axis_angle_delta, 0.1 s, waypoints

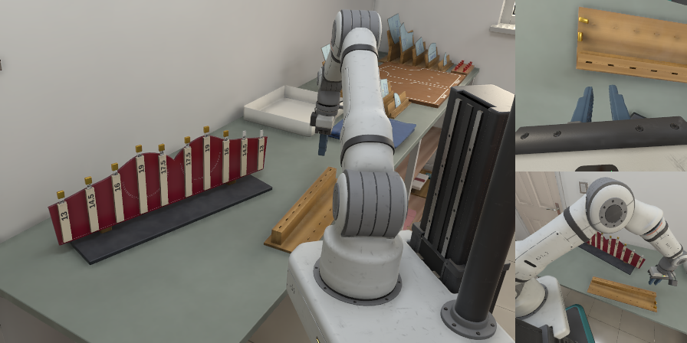R -120 -628 123, 1 0 -100, 49 87 0, 22. Base. Camera 461 682 768, -25 -85 -46, -97 26 4

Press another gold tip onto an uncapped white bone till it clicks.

position: -6.6 0.2 -2.6; rotation: 0.00 0.03 -1.00 11.8
base: 0.0 0.0 0.0
